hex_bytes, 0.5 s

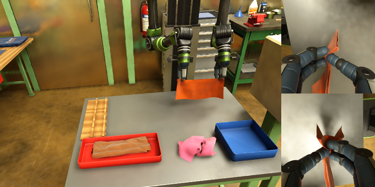R 201 549 980, 0 100 3, 1 -3 100, 0, tips 0 -6 142, 12 6 144, -12 7 145. L 401 548 979, 0 100 3, 2 3 -100, 0, tips 0 6 141, 12 -8 144, -12 -8 144. Base. Camera 1560, -2 54 84, 100 4 0

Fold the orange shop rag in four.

806826809800800800FFF8008008008008008008008008008067DD802800800800FFF800800800800800800800800800800800800
